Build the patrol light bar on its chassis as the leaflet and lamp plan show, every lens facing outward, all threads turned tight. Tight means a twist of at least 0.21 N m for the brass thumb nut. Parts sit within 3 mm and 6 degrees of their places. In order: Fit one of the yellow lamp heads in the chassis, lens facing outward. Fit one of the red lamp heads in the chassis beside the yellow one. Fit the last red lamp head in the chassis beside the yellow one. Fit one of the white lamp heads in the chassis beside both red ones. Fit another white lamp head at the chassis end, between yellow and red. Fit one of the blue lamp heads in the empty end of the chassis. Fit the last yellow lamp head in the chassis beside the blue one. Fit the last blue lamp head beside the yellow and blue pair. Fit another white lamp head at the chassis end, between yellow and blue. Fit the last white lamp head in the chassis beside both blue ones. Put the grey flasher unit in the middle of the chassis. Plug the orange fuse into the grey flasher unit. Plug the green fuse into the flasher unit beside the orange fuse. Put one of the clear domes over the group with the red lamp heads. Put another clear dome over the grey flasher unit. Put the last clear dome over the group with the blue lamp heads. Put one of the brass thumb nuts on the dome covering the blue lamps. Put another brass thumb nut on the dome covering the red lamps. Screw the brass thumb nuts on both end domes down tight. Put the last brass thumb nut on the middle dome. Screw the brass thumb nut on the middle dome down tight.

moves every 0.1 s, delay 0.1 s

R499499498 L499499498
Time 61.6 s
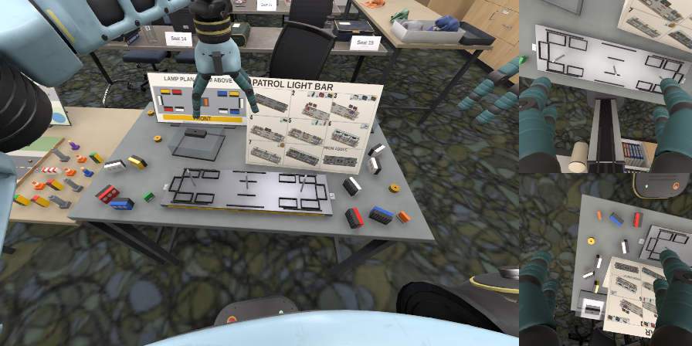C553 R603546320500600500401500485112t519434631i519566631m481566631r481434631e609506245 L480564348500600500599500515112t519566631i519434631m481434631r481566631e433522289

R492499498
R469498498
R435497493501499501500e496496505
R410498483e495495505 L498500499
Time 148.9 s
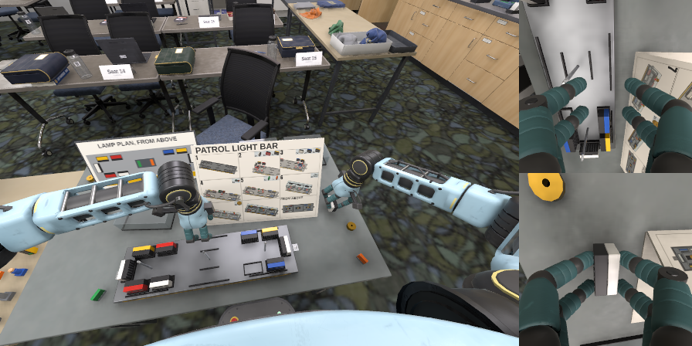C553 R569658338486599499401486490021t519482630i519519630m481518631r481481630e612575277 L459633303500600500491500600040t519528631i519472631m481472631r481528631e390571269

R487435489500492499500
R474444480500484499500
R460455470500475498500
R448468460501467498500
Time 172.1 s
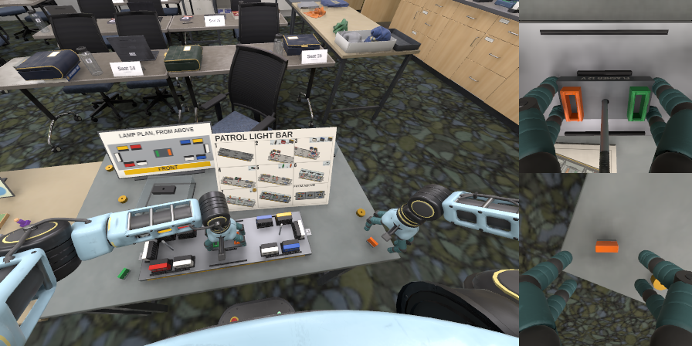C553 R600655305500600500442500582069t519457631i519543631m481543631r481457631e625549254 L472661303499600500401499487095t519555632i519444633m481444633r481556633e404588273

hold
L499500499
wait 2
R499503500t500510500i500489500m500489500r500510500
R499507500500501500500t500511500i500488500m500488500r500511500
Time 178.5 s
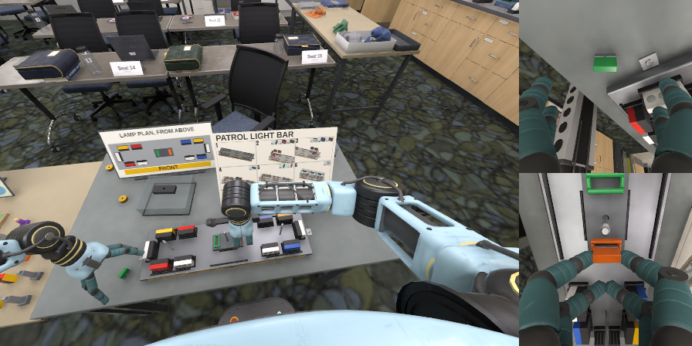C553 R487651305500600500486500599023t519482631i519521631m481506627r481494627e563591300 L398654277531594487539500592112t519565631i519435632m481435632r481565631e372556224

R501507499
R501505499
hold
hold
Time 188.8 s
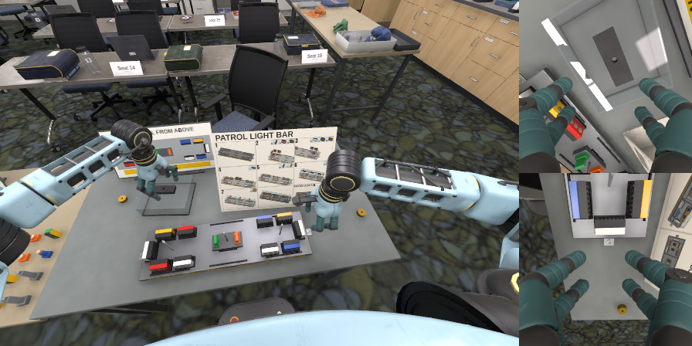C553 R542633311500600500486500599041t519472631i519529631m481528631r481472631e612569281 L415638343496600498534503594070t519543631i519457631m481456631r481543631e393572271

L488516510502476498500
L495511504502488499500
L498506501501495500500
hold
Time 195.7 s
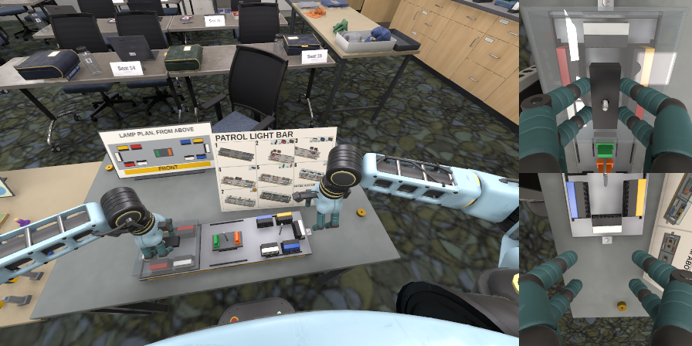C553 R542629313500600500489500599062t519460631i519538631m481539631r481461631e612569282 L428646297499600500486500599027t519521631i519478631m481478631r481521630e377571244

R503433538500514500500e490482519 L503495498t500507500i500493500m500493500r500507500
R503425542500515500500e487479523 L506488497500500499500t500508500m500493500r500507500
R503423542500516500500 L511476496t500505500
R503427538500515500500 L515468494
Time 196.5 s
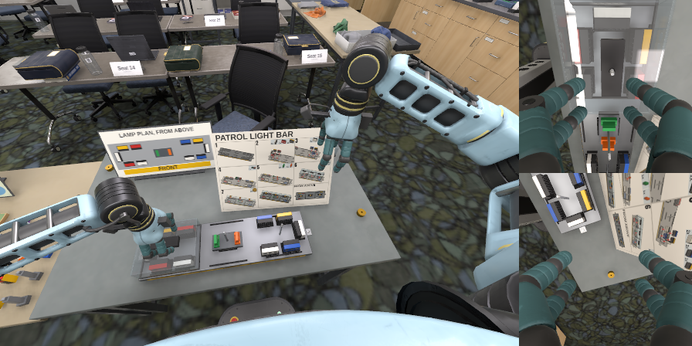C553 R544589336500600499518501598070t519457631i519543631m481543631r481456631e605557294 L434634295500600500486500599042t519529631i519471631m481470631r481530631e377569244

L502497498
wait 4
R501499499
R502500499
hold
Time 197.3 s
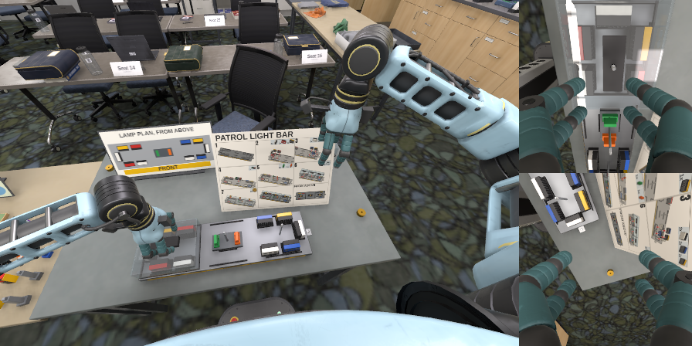C553 R544588337501600499519501598070t519457631i519543631m481543631r481456631e604555295 L434633294500600500486500599042t519529631i519471631m481470631r481530631e377569245

hold
hold
hold
B502497504
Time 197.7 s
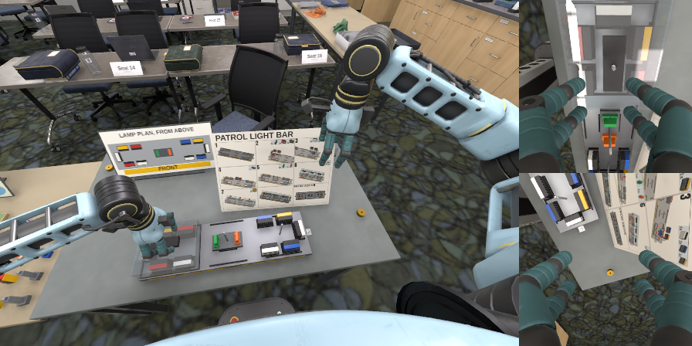C553 R544588337501600499519500598070t519457631i519543631m481543631r481456631e604555295 L434633294500600500486500599042t519529631i519471631m481470631r481530631e377569245

B509490514
B519480529
B529470543
B536463553
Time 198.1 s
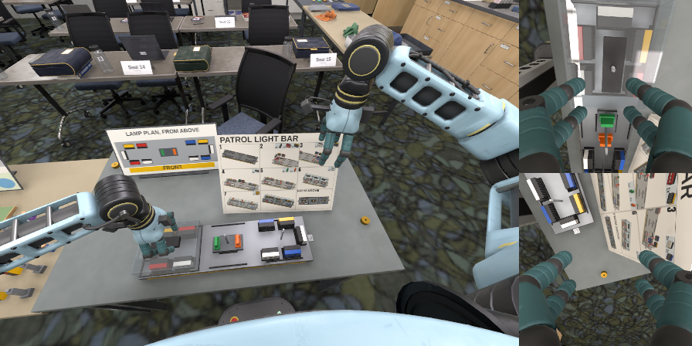C553 R545587338501600500519500598070t519457631i519543631m481543631r481456631e605555294 L435633296500600500486500599042t519529631i519471631m481470631r481530631e377570248

B541459559
B542458560
B540460558
B535465552
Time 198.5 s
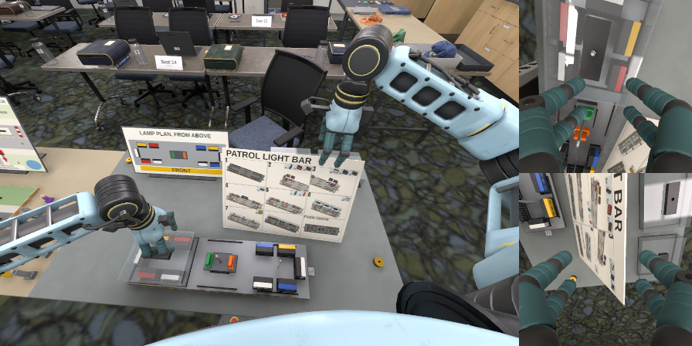C553 R544588337500600499519501598070t519457631i519543631m481543631r481456631e602555290 L434633294500600499486501599042t519529631i519471631m481470631r481530631e374569245

B528472541
B518481527
B508492512
hold
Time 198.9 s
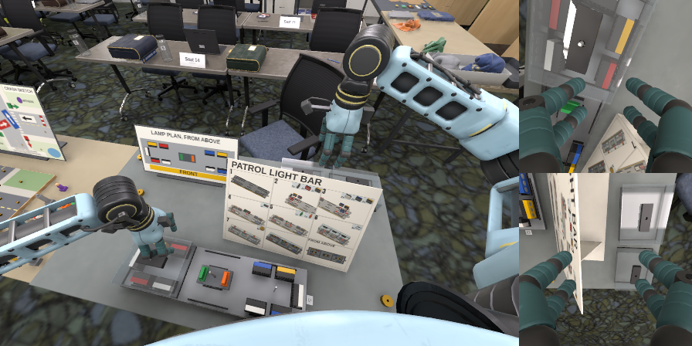C553 R544588336500600499519501598070t519457631i519543631m481543631r481456631e603555292 L434633293500600499486501599042t519529631i519471631m481470631r481530631e375569243

R497497495
hold
hold
hold
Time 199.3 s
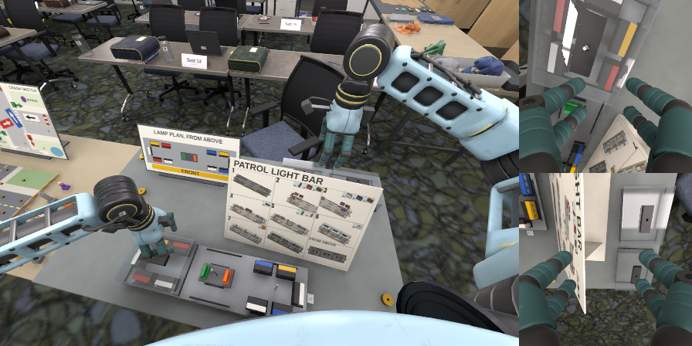C553 R544587337501600500519500598070t519457631i519543631m481543631r481456631e605555296 L435633295500600500486500599042t519529631i519471631m481470631r481530631e377569246

hold
hold
hold
hold
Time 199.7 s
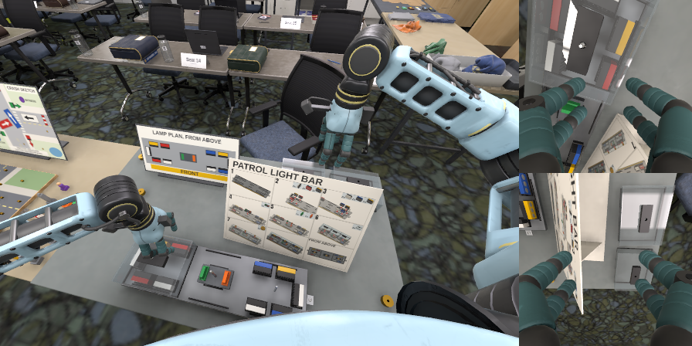C553 R544588337501600499519501598070t519457631i519543631m481543631r481456631e604555294 L434633294500600500486500599042t519529631i519471631m481470631r481530631e377569245

hold
hold
R500506506 L494500498
R500513514 L486499495
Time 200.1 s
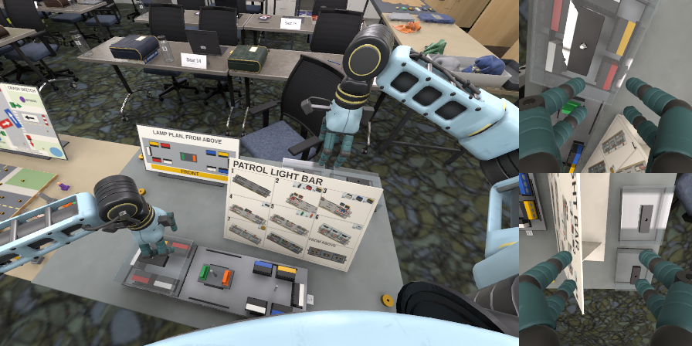C553 R544588337501600499519501598070t519457631i519543631m481543631r481456631e604555295 L434633294500600500486500599042t519529631i519471631m481470631r481530631e377569245

R499528526 L472499491
R499542536 L459499488
R499559541 L450499487
R499570543 L448499487
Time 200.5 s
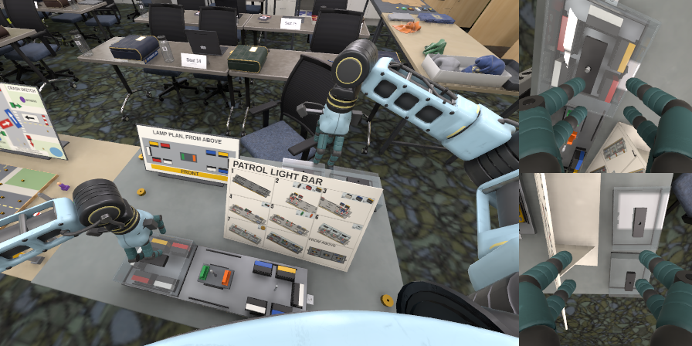C553 R544598346501600498519501598070t519457631i519543631m481544631r481456631e601558297 L425633292500600500486500599042t519529631i519471631m481470631r481530631e374565238

R499578541502500501500 L458499488
R500581539e474524512 L470499491
R500580534e472526510 L483499495
R501574530e470525509
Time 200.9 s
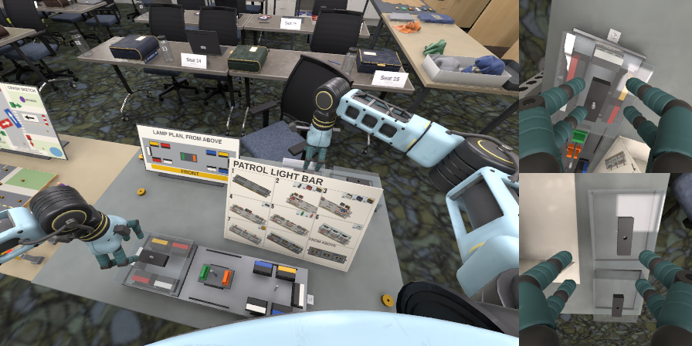C553 R544623360500600498519502598070t519457631i519543631m481544631r481456631e593566301 L411633289500600500486500599042t519529631i519471631m481470631r481530631e372557227

R501559522e474521507
R501542514
R501524507
hold
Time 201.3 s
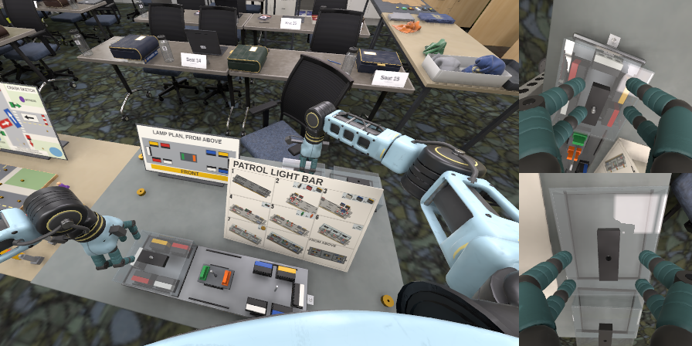C553 R544642367500600499519501598070t519457631i519543631m481544631r481456631e584573303 L410633288500600500486500599042t519529631i519471631m481470631r481530631e372556225

hold
hold
hold
hold
hold
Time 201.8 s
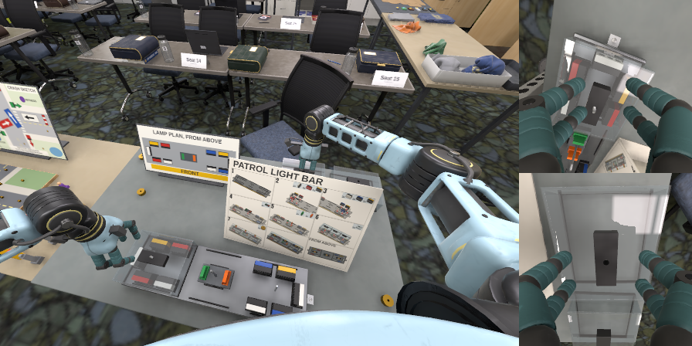C553 R544643368500600500519500598070t519457631i519543631m481544631r481456631e584574304 L410633288500600500486500599042t519529631i519471631m481470631r481530631e372556226

R501503499t500511500i500488500m500488500r500512500
R501507500t500512500
R501514500t500511500i500488500m500488500r500512500
R501519500t500512500i500488500m500488500r500512500
R501519499t500512500i500488500m500488500r500512500
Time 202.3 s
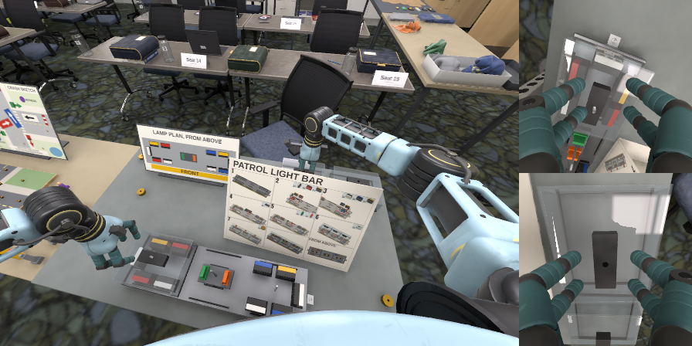C553 R544646368500600500519500598049t519468631i519533631m481533631r481467631e583575304 L410632288500600500486500599042t519529631i519471631m481470631r481530631e372556226

R501515499t500512500i500488500m500488500r500512500
Rt500503499i500496499m500496499r500504499
Rt500506498i500491497m500491497r500509497
Rt500512495i500483493m500483493r500517493
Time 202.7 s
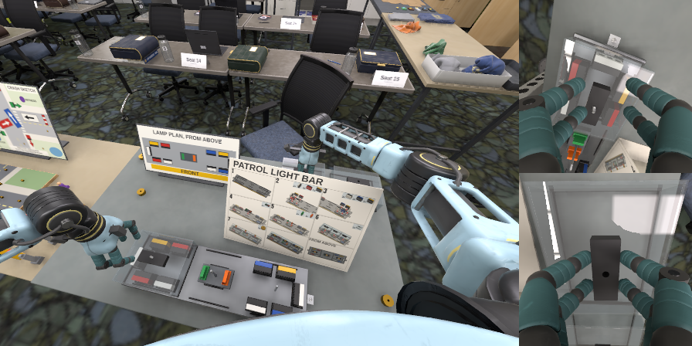C553 R544651368500600500519500598027t519479632i519522631m481522631r481478631e581577304 L410633288500600500486500599042t519529631i519471631m481470631r481530631e372556226

Rt500515494i500478491m500478491r500521491
Rr500520492
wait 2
R501492499
R501481499
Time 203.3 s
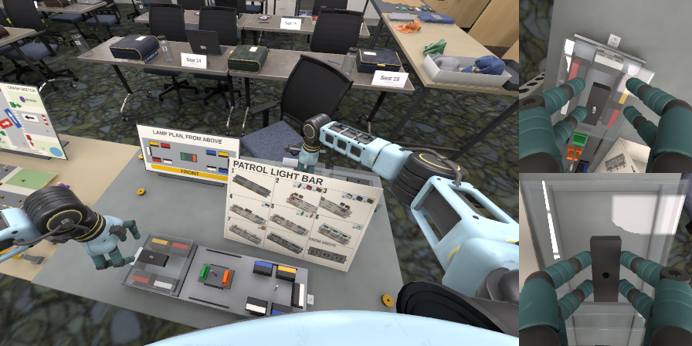C553 R544651368500600500519500598024t519480630i519521630m481521630r481480630e581577304 L410633288500600500486500599042t519529631i519471631m481470631r481530631e372556226

R500460499
R500442499
R501425499e513471504
R501416499e510468505
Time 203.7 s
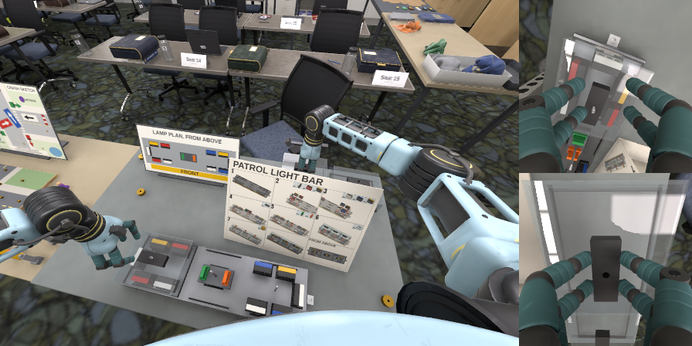C553 R544641368500600500519500598024t519480630i519521630m481521630r481480630e584573303 L410632288500600500486500599042t519529631i519471631m481470631r481530631e372556225

R501411499e506466506
R500409498e501466507
R500410498e497466507
R498412495e494466507
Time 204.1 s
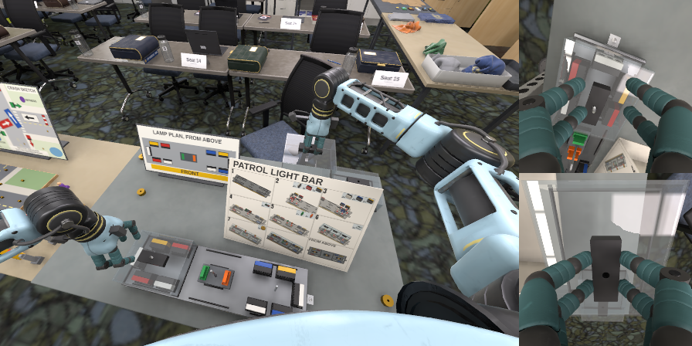C553 R544613368500600501519500598024t519480630i519521630m481521630r481480630e588563305 L410633288500600500486500599042t519529631i519471631m481470631r481530631e372556225

R491422487e494467506
R481434476e496467503 Le500502502
R468452461e501469499
R457468447e502473498
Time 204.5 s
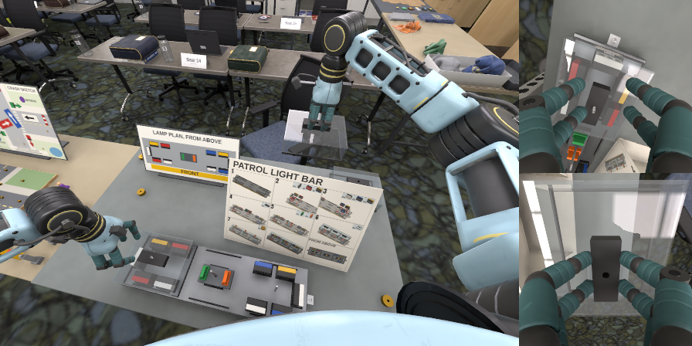C553 R541587365500600501519500598024t519480630i519521630m481521630r481480630e587552306 L410633288500600500486500599042t519529631i519471631m481470631r481530631e372556225

R450480437e499478499 L500500498
R446486432e493485502
R444489431e486482504
R443490431e480481506
